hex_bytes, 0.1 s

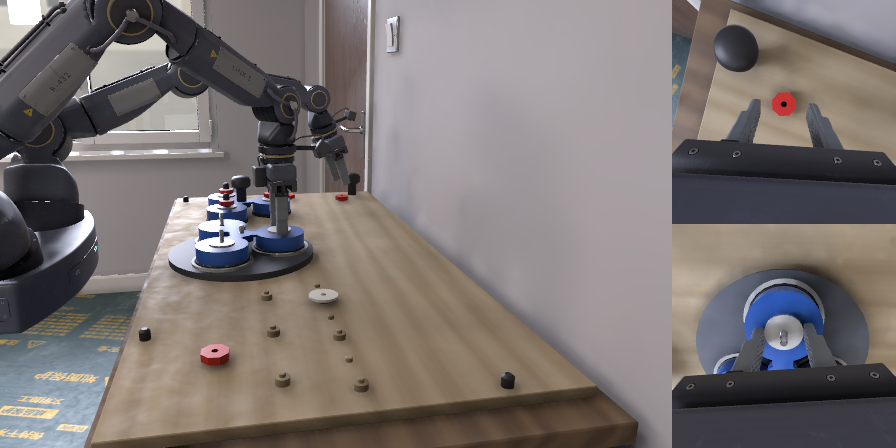R -107 284 1015, 0 100 0, 30 0 -95, 44. L 13 280 1466, 31 94 15, 43 0 -90, 53. Base. Camera 358, 0 27 96, 100 0 0

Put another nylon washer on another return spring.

80080080080080080079A800800800800800800855800800800
